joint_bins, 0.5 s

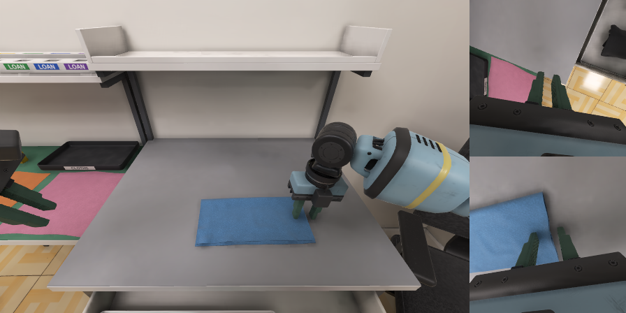R joints 116 38 -79 96 84 -92 57, 556 -178 136, 0 6 -100, 1 -100 -6, 34. L joints 134 74 -72 133 96 -93 -27, 433 299 298, 34 -10 -94, -94 -7 -33, 15. Torso joints 267. Base. Head 0 36. Camera 243 0 542, 81 0 -59, 0 -100 0

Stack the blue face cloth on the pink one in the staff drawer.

127 128 128 128 127 129 128 79 128 128 128 128 128 128 128 35 128 128 128 128 128 128
